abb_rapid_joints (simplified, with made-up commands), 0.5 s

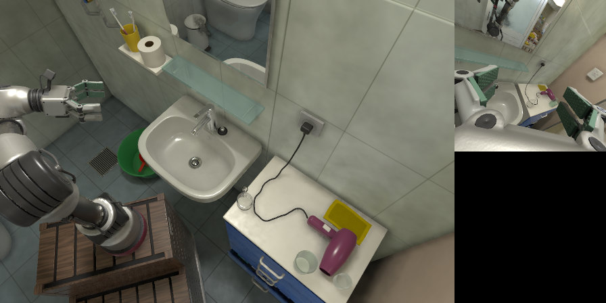R joints -31 -18 136 -58 110 -68, 514 -199 486, -5 -96 -28, -96 -4 29, 112. Camera -98 -454 1112, 48 -8 -87, -24 -97 -5
MoveAbsJ [-31.2,-17.8,136.2,-58.0,110.0,-68.2], v10, fine, tool0;
g_MoveTo 111.9;

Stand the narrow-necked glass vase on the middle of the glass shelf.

MoveAbsJ [-10.3,-18.7,140.2,-54.6,101.6,-59.4], v300, fine, tool0;
g_MoveTo 62.8;
